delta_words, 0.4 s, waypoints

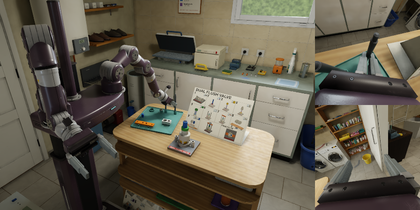R -180 469 538, 73 31 -61, -66 9 -74, 94. L 122 818 1614, 65 65 40, 53 0 -85, 10. Base. Camera 1746, -1 45 89, 100 1 0

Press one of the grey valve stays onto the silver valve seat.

R right 0 tipaway 0 L right 2 up 59 near 3 cw 1 close 10 B500500500
